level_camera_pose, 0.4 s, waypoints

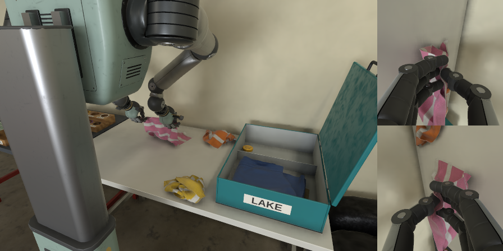R -81 487 1126, 29 70 65, -28 71 -64, 0, tips 0 -8 144, 23 -6 144, 0 8 149, -23 -5 144. L -271 488 1215, 29 70 65, 28 -71 64, 0, tips 0 10 143, 23 3 144, 0 -8 149, -23 1 144. Base. Camera 648, 0 41 91, 100 1 0
R480622531529570565472571436000t500500500i500500500m500500500r500500500 L432622554529570565528429564000t500500500i500500500m500500500r500500500 B500500500

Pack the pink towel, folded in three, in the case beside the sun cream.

R464640499522582552467557425001t500512494i500500499m500487494r500499499 L417641522523583551533444576000t500491496i500500499m500511495r500501499
